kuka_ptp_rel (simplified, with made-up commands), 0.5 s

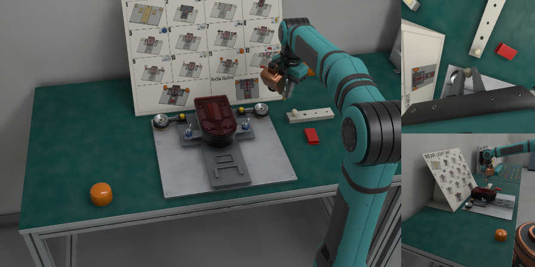R joints 6 0 105 0 75 -127, 648 -64 112, 0 0 -100, -86 -51 0, 18. Base. Camera -447 483 1035, 71 -17 -68, -23 -97 1

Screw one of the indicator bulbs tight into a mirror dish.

PTP_REL {A1 -4.82, A2 1.37, A3 0.75, A4 0.06, A5 -1.84, A6 -29.68}
GRIP(15.3)
